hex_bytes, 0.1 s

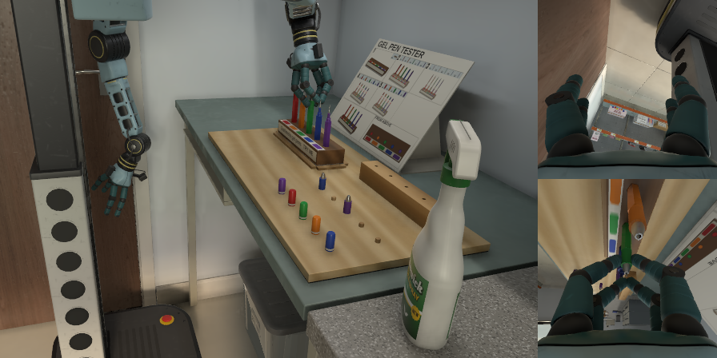R 126 264 1107, 21 91 -36, 87 0 50, 8, tips 18 -13 130, 19 11 131, -19 4 130, -19 -7 130. L -499 680 1344, -51 86 -9, 55 25 -79, 112, tips 19 66 131, 19 -66 131, -19 -66 131, -19 66 131. Base. Camera 1323, 2 40 92, 100 -5 0

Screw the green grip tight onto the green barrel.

8007EA8018A7806957FFF800800800800800800800800800800800800800800800800800800000800800800800800800800800800800800800800800800
